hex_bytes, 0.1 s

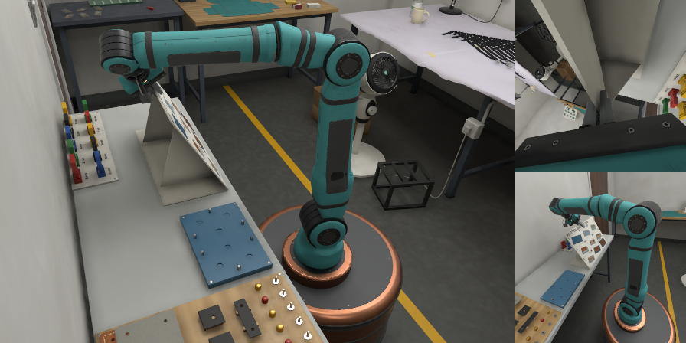R -266 541 1074, 20 75 63, -79 50 -35, 3. Base. Camera 1632, 2 60 80, 100 -4 0

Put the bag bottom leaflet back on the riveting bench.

8078078088008008009C5800800800
